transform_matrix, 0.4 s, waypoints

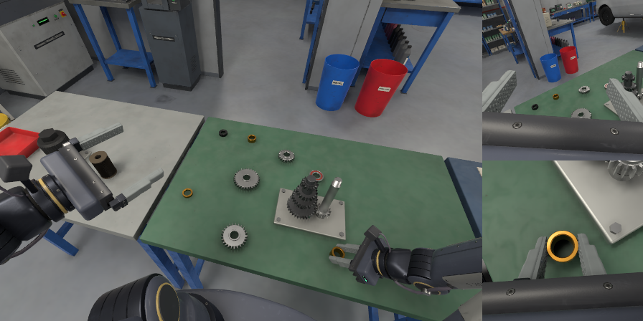R 352 -184 21, 29 58 -77, 90 -45 0, 35. L 277 278 393, 89 -45 -7, -45 -84 -30, 110. Base. Camera 46 20 700, 64 17 -75, 26 -97 0
right matrix: 0.341 0.895 0.286 0.352 0.686 -0.445 0.575 -0.184 0.642 0.000 -0.766 0.021; gripper: 0.035
left matrix: -0.075 -0.446 0.892 0.277 -0.300 -0.843 -0.447 0.278 0.951 -0.301 -0.071 0.393; gripper: 0.110
base: 0.000 0.000 0.000

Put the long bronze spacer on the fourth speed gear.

right matrix: 0.341 0.895 0.287 0.354 0.687 -0.446 0.575 -0.183 0.642 0.001 -0.766 0.035; gripper: 0.000
left matrix: -0.075 -0.446 0.892 0.278 -0.299 -0.843 -0.447 0.278 0.951 -0.301 -0.070 0.393
